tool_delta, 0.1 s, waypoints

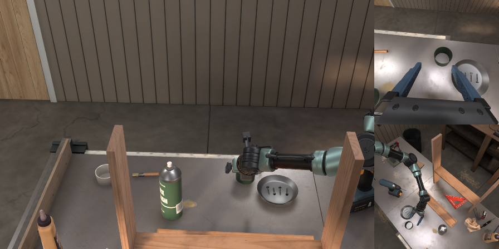R 153 1024 1092, -2 77 64, 100 6 -3, 80. Camera 1113, -1 61 79, 100 2 0

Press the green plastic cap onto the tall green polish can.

R495520525502518490500
